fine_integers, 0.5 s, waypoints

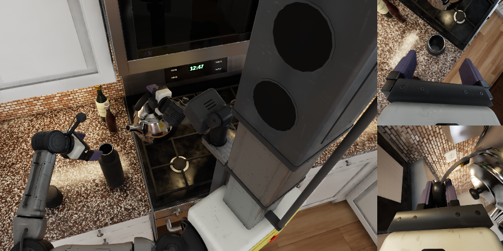R 583 -46 394, 98 -3 -19, -18 21 -96, 24. L 515 264 351, 9 -61 -79, -99 -15 0, 94. Camera -154 360 1271, 47 -38 -80, -59 -80 4
58284,-4641,39363,-11567,14745,-9978,2394,51483,26391,35108,19940,-17092,6819,9400

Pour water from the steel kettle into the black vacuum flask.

57912,-2160,40860,-11786,14456,-10458,0,51601,26399,35172,19941,-17098,6832,9400
